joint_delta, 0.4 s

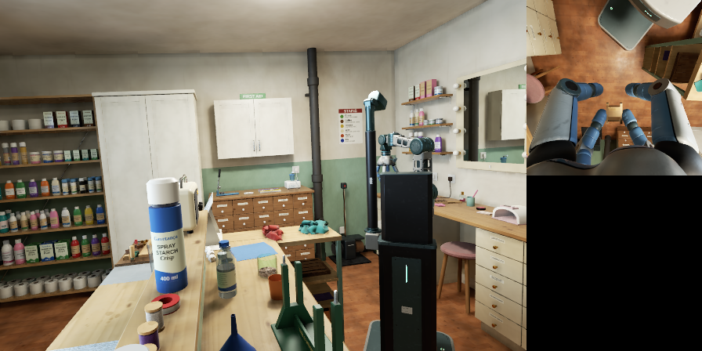R joints 29 -75 -7 95 2 92 -39, 407 127 288, 0 0 -100, 12 99 0, 50, tips 0 -38 158, 38 0 157, 0 31 159, -31 0 159. Torso joints 587. Base. Camera -1712 -36 564, 89 45 -10, 44 -89 -6

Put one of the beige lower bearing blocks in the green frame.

R500500499500497501504485t500500500i500500500m500493498r507500498 B485500508
